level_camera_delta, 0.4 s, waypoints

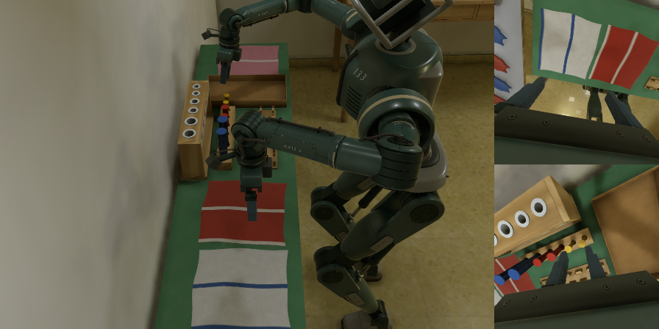R -119 1017 1490, -16 98 -11, 22 14 97, 32. L -23 893 817, 0 100 0, 3 0 100, 110. Base. Camera 1195, -3 69 72, 100 4 0

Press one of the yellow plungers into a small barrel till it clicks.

R499535501516478507500 L500500500
